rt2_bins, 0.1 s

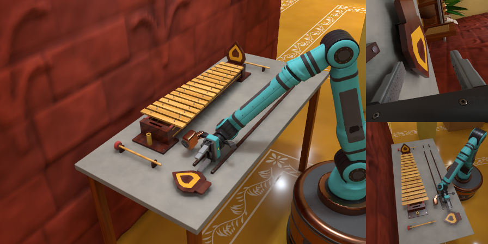R 749 220 811, 50 85 -16, 8 14 99, 67. Base. Camera 644 1367 1800, 11 -82 -56, -99 -10 -5

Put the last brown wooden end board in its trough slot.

0 131 133 126 128 128 128 99 128 128 128
